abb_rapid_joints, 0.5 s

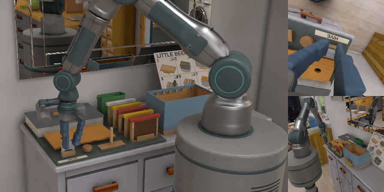R joints -45 48 105 -3 25 47, 418 382 63, 4 1 -100, -1 100 1, 19. Torso joints 306. Base. Camera -911 869 748, 81 -48 -33, -50 -86 3
MoveAbsJ [-45.2,47.9,105.1,-3.0,25.0,47.0], vmax, fine, tool0;
g_MoveTo 18.8;
Set_torso [306.1];
Set_base [0.0,0.0,0.0];

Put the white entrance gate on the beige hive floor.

MoveAbsJ [-45.2,44.1,105.7,-2.7,28.2,46.7], vmax, fine, tool0;
g_MoveTo 10.6;
Set_base [0.1,0.2,0.0];
